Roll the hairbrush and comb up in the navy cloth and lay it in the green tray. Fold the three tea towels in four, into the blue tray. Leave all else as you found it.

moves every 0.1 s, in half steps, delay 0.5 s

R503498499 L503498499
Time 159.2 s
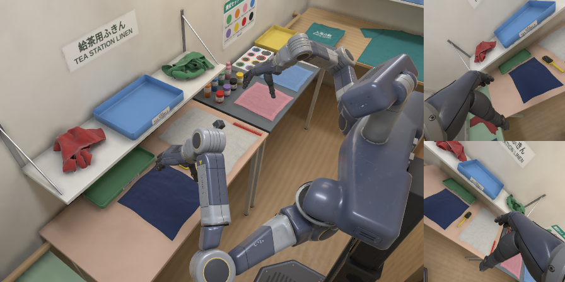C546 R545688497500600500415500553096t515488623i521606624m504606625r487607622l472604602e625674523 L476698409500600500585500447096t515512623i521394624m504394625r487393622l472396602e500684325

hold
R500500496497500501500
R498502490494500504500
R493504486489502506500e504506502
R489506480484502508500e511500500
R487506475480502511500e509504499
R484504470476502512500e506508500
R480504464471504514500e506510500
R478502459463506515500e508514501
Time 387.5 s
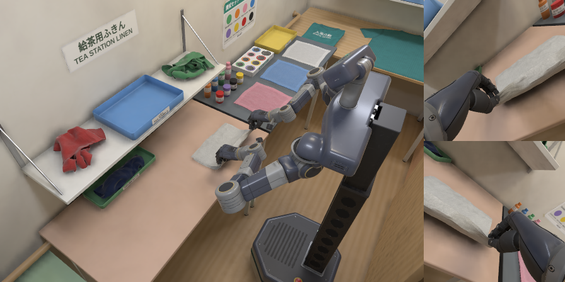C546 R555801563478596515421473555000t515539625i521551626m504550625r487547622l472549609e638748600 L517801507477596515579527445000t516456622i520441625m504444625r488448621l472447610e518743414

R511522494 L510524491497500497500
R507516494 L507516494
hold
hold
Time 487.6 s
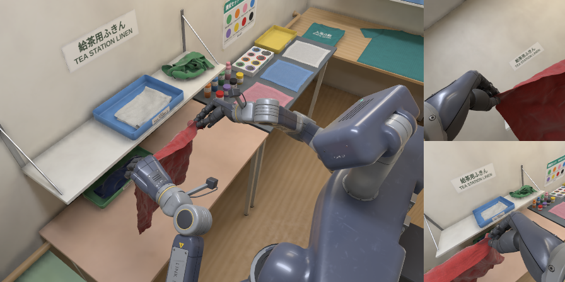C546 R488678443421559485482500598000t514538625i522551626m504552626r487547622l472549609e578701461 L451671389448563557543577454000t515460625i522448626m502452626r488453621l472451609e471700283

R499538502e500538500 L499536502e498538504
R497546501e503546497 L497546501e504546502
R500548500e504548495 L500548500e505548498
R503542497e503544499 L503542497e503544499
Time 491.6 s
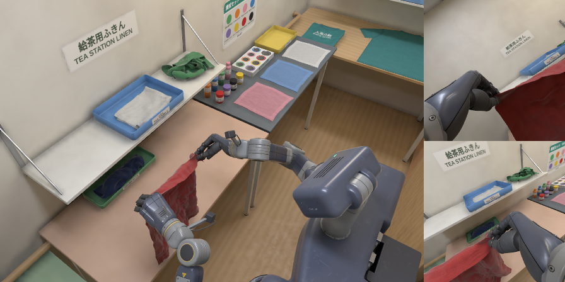C546 R489718443421559485482500598000t514538625i522551626m504552626r487547622l472549609e578741461 L452710388448563557543577454000t515460625i522448626m502452626r488453621l472451609e471740282

hold
hold
hold
hold
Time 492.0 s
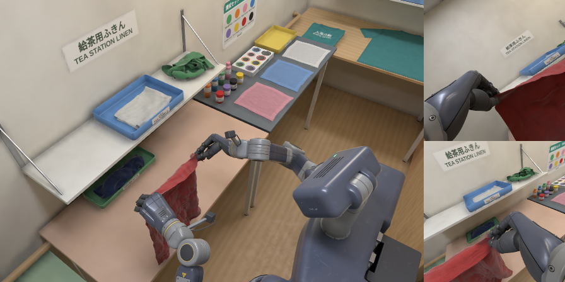C546 R489718443421559485482500598000t514538625i522551626m504552626r487547622l472549609e578741461 L452710388448563557543577454000t515460625i522448626m502452626r488453621l472451609e471740282

hold
hold
hold
R500506500 L499504502
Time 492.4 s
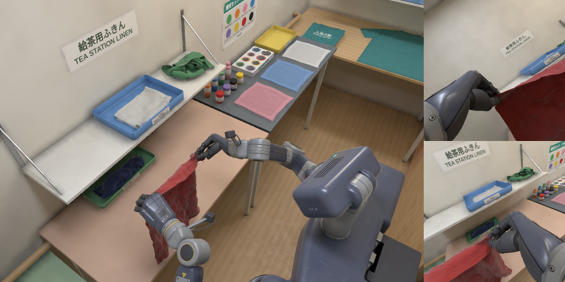C546 R489718443421559485482500598000t514538625i522551626m504552626r487547622l472549609e578741461 L452710388448563557543577454000t515460625i522448626m502452626r488453621l472451609e471740282

R494514504 L496510505
R488522508 L490518509
R485526511 L485522511
R481526514 L482522512
R481524516 L479518513
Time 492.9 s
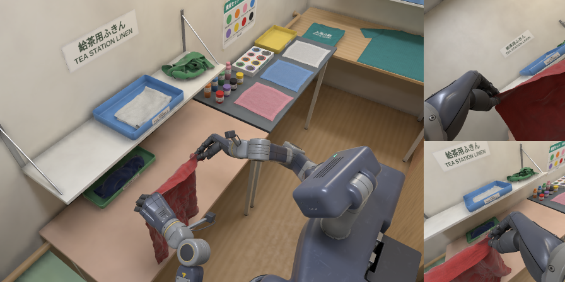C546 R489719443421559485482500598000t514538625i522551626m504552626r487547622l472549609e578741461 L451711389448563557543577454000t515460625i522448626m502452626r488453621l472451609e471741283

R478520517e503506497 L476516516
R473514517 L475514518498500499500
R473510519 L475512520e491492511
R473510519501500498500 L473508519e491492511
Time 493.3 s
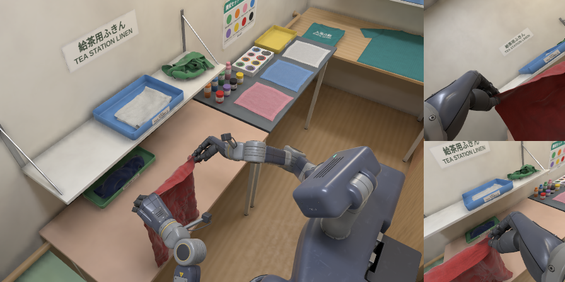C546 R484724446421559485482500598000t514538625i522551626m504552626r487547622l472549609e580745459 L447716392448563557543577454000t515460625i522448626m502452626r488453621l472451609e473744283

R473510519 L471508518501500498500e492494514
R471508518 L473508519e493496517
R471506518501500498500 L473508519e493494517
R473506519 L471508518498498499500e491494516
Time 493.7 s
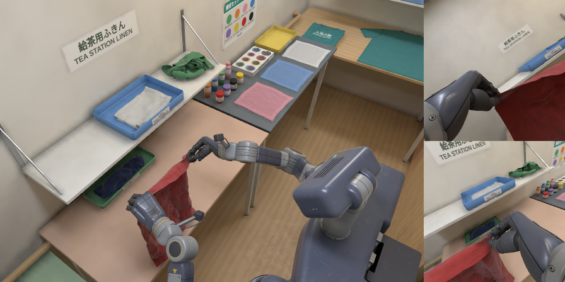C546 R479728450421559485482500598000t514538625i522551626m504552626r487547622l472549609e580746458 L442719396448564557544577453000t515460625i522448626m502452626r488453621l472451609e472745285

R473508519 L473510519e491494518
R473510519500500500500 L473510519
R473512519501500498500 L473512519500500500500
R475514518 L473512517499500497500
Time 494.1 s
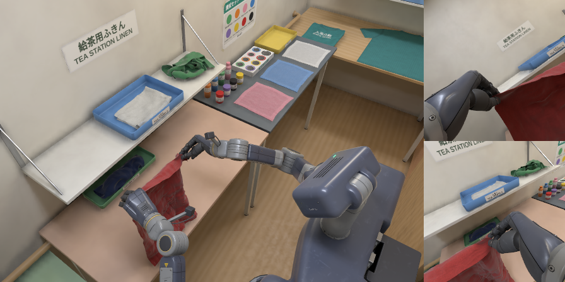C546 R472730455422561485482500598000t514538625i522551626m504552626r487547622l472549609e577745459 L435721400449565557545576453000t515460625i522448626m502452626r488453621l472451609e471743288

R476516516 L476514516
R475516518501500498500 L476516516
R475518518e487492501 L476520516500500500500
R476518516e487492501 L476520516498500499500
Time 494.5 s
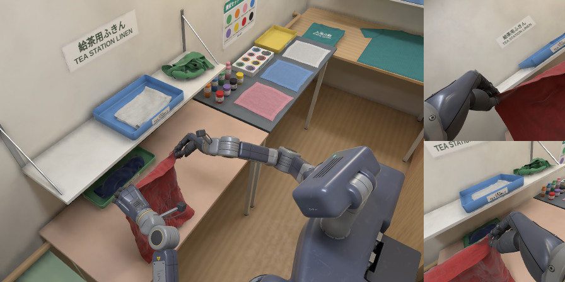C546 R466733459423562485481500598000t514538625i522551626m504552626r487547622l472549609e574744458 L428724405449566555545575453000t515460625i522448626m502452626r488453621l472451609e469743291

R479520515501500498500 L476520516
R479522515 L479520515501500498500
R479520513 L479520513501500498500
R483516510501502498500 L483516510
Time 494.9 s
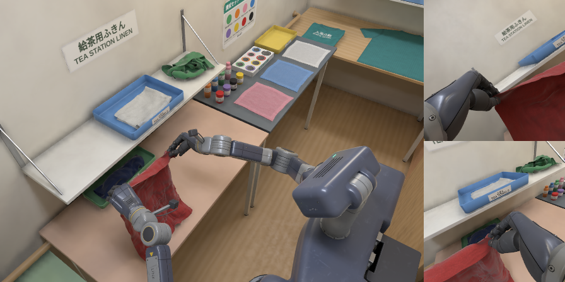C546 R459737464423563485481500598000t514538625i522551626m504552626r487547622l472549609e571743458 L422729409450567555547574452000t515460625i522448626m502452626r488453621l472451609e468743295

R490512509 L490512509498500499500
R493508506500500500500 L494508504
hold
L501500498
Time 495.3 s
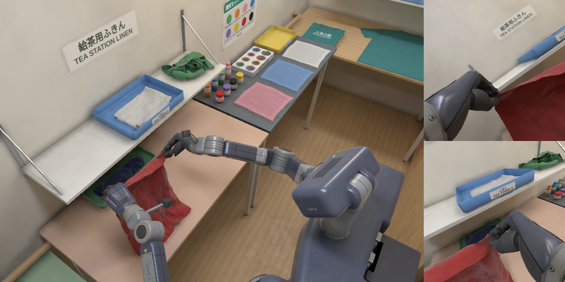C546 R454742467424564486481500598000t514538625i522551626m504552626r487547622l472549609e569743457 L416733413451568555547573451000t515460625i522448626m502452626r488453621l472451609e468743298

hold
hold
L503498499
hold
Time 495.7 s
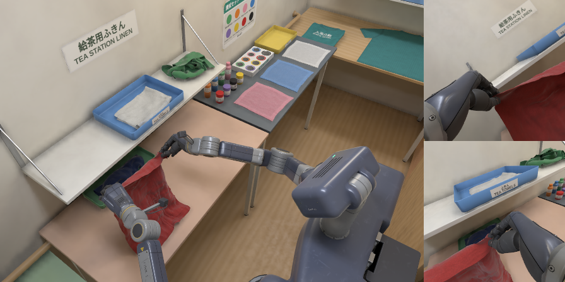C546 R452744469425564486482500598000t514538625i522551626m504552626r487547622l472549609e567743457 L415735414451569554548573451000t515460625i522448626m502452626r488453621l472451609e468743299

hold
L504496502
hold
L503498499
hold
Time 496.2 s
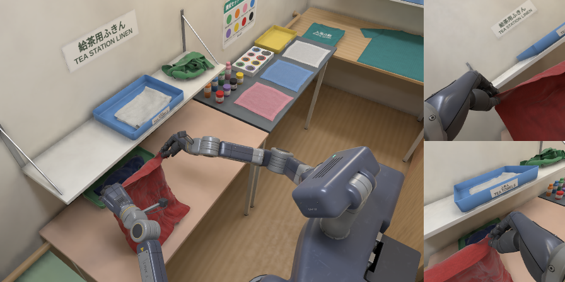C546 R452744469425564486482500598000t514538625i522551626m504552626r487547622l472549609e568743457 L415735414451569554548573451000t515460625i522448626m502452626r488453621l472451609e468743299

hold
hold
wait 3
R499506502 L500504500
R497512503 L497512503
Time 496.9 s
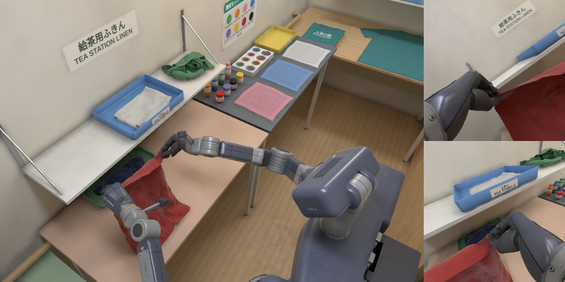C546 R452744469425564486482500598000t514538625i522551626m504552626r487547622l472549609e568743457 L415735414451568554548573451000t515460625i522448626m502452626r488453621l472451609e468743300

R491520505499500502500 L491522505
R488526508e498506495 L489526506502500501500e505510509
R488528508501500503500e498504495 L486528507
R488528508501500503500 L486528507501500503500
R488530508499500502500 L488528508
R488528508499500502500 L488528508
R488526508 L486528507
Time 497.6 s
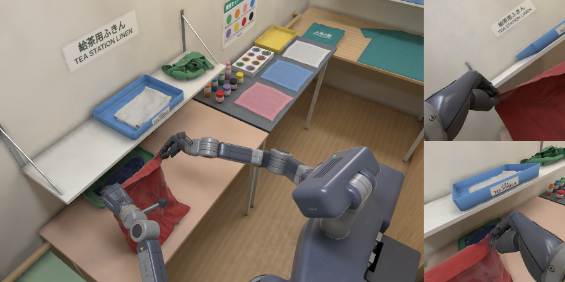C546 R450748470424564486482500598000t514538625i522551626m504552626r487547622l472549609e567745456 L413739416451568555548573451000t515460625i522448626m502452626r488453621l472451609e469745301

R487528510499500502500 L486530507502500501500
R487528510 L488528508
R488526508 L488528508501500503500
R488526508 L487526510
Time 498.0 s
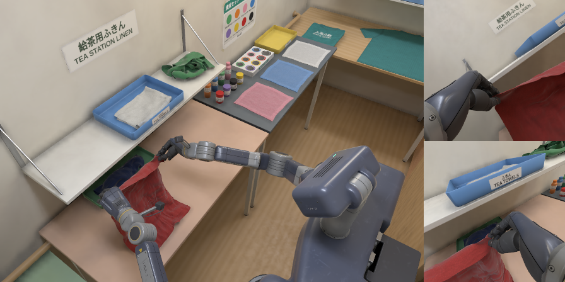C546 R447754472423563485481500598000t514538625i522551626m504552626r487547622l472549609e566747454 L410745418451567555547574451000t515460625i522448626m502452626r488453621l472451609e471749303

R487528510501500498500e486494498 L487526510
R485528509e483490499 L487526510502500501500
R485526509 L485526509
R487526510501500498500 L487528510500500500500
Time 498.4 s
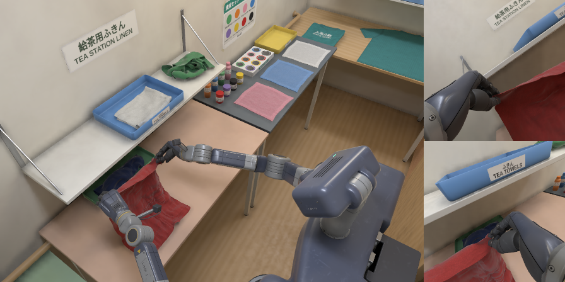C546 R443761474423562485481500598000t514538625i522551626m504552626r487547622l472549609e565748452 L406753420450567555546575452000t515460625i522448626m502452626r488453621l472451609e473752307

R488526508 L488526508496500498500
R488526508502500496500 L486526507497500497500
R488526508 L485524509498500495500
R488522508501500498500 L486524507498500495500
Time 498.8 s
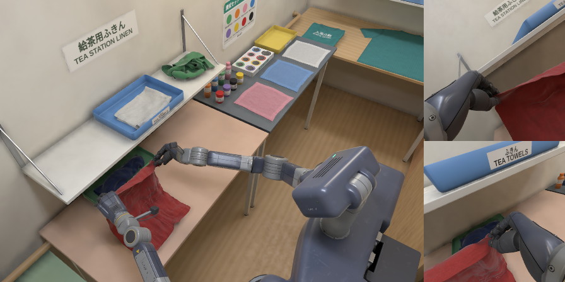C546 R440768477423563485481500598000t514538625i522551626m504552626r487547622l472549609e562747452 L403759423450566556546575452000t515460625i522448626m502452626r488453621l472451609e475755312

R491520507 L491518507497500497500
R493514506501502498500 L492512503
R497508503 L497508503498500499500
R500504500
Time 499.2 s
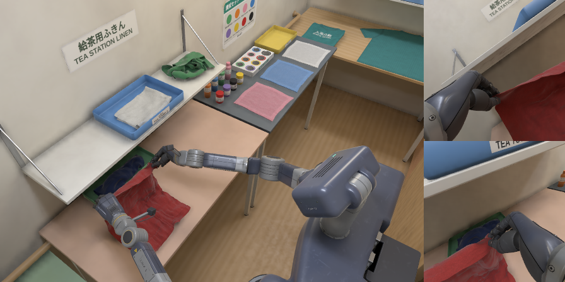C546 R437774479425564485481500598000t514538625i522551626m504552626r487547622l472549609e558747450 L400765425451568555547573451000t515460625i522448626m502452626r488453621l472451609e475754316

hold
hold
hold
hold
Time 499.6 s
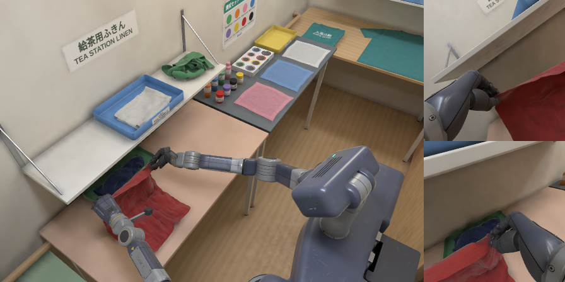C546 R434778481426566486482500598000t514538625i522551626m504552626r487547622l472549609e555746448 L397769426453570553549571450000t515460625i522448626m502452626r488453621l472451609e474753318

hold
hold
R507498494499498497500 L508498492501500498500
R513498490 L516500487499500497500
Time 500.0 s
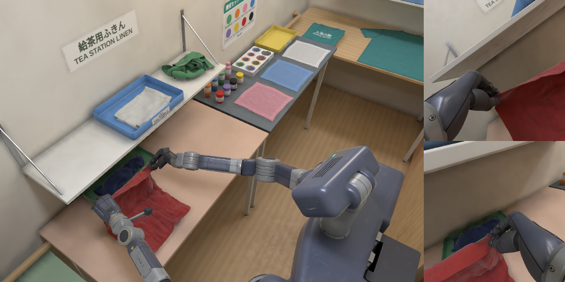C546 R434778481426565486482500598000t514538625i522551626m504552626r487547622l472549609e555746448 L397769426453570553549571449000t515460625i522448626m502452626r488453621l472451609e474753318

R519500486498498495500 L525502482497500497500
R523502481494496493500 L530502480497500497500
R526504478494496493500e513500510 L531504478497500497500
R525506480497496492500 L531508478498500495500
R523508481499498493500 L531510478
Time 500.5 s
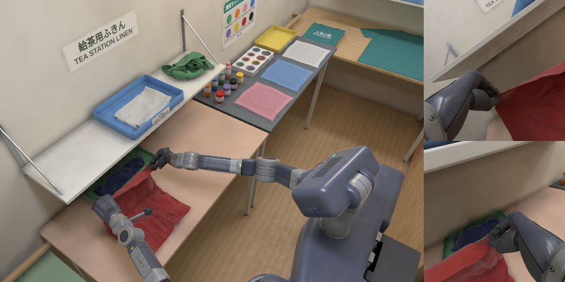C546 R435779480427566485481501598000t514538625i522551626m504552626r487547622l472549609e556746449 L398770425454571553550570449000t515460625i522448626m502452626r488453621l472451609e474753316

R523510481500500494500 L529512477497500497500
R523510481501500492500 L528516479497500497500e505504478
R521512481501500492500 L525518480497500497500e506504481
R520514482502500494500 L525520480498500495500
